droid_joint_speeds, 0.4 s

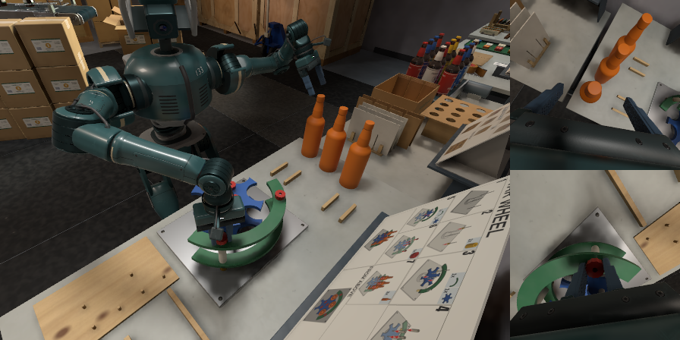R joints 107 24 -116 71 -69 78 63, 566 -160 148, 0 0 -100, -38 -93 0, 29. L joints 140 105 -97 132 -95 107 43, 313 453 303, 50 18 -85, 35 -94 0, 110. Torso joints 368. Base. Camera 919 -362 724, -57 49 -65, 63 78 3

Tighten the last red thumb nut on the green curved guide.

[0.11, -0.06, -0.22, 0.00, 0.18, -0.11, 1.91, 1.00, 0.00, 0.00, 0.00, 0.00, 0.00, 0.00, 0.00, 0.00, -0.002, 0.000, 0.000, 0.000]
